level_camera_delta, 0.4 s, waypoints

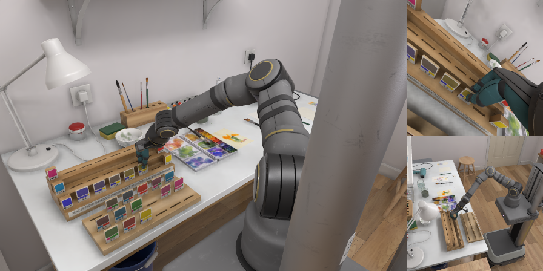R -189 564 799, -10 99 -7, -62 -1 78, 0, tips 13 31 105, 18 42 105, 3 44 105. Base. Camera 634, 1 49 87, 100 -2 0

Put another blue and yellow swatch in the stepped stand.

R500502500t500499500i500501500m500501500 B500500500
